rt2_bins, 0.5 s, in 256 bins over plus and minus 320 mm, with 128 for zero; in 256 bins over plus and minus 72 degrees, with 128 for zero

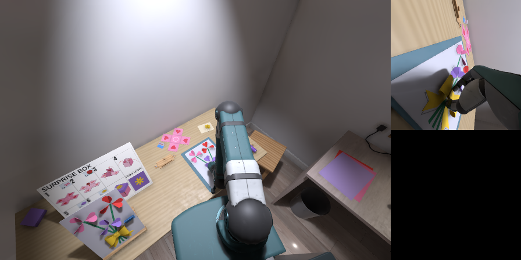R 407 -104 17, 19 -50 -84, 93 36 0, 14, tips 15 27 124, 16 68 126, 7 44 69. Base. Camera 13 152 962, 61 -17 -78, -28 -96 0

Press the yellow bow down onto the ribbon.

0 123 126 133 128 128 126 216 128 128 128 128 128 128 128 128 129 128 128 128
